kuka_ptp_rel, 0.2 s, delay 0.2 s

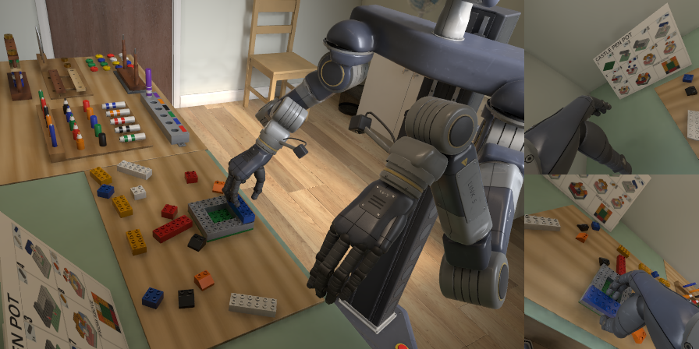R joints 81 41 -102 134 15 -95 53, 370 -213 78, -3 1 -100, 97 -22 -4, 38, tips 15 20 124, 24 73 126, 6 73 126, -10 40 64, -21 39 58. L joints 20 66 -28 96 27 -116 22, 547 187 287, 0 0 -100, -100 0 0, 96, tips 15 12 123, 21 -106 124, 4 -106 125, -13 -107 122, -28 -104 102. Torso joints 514. Base. Camera 962 393 718, -61 -57 -55, -74 66 12

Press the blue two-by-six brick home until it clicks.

R: PTP_REL {A1 1.62, A2 -0.18, A3 -2.60, A4 -0.61, A5 -1.21, A6 1.73, A7 0.20}
R: GRIP(37.6)
